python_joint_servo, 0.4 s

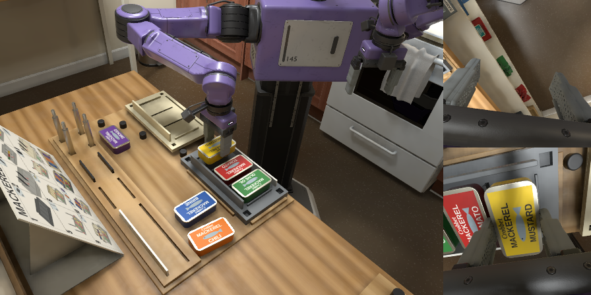R joints 122 81 55 133 -57 -102 -47, 374 -294 86, 0 0 -100, -79 -61 0, 58. L joints 142 40 69 123 100 100 -138, 346 97 258, 0 0 -100, 0 100 0, 94. Torso joints 750. Base. Camera 1132 -341 757, -74 6 -67, 4 100 4
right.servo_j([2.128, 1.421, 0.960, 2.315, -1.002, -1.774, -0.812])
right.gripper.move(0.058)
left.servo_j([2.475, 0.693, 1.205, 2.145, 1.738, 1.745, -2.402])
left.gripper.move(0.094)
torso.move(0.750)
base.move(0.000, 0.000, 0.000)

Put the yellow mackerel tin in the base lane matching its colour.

right.servo_j([2.079, 1.418, 0.926, 2.309, -1.094, -1.698, -0.845])
right.gripper.move(0.053)
left.servo_j([2.476, 0.694, 1.205, 2.146, 1.738, 1.745, -2.402])
base.move(0.000, 0.000, 0.001)
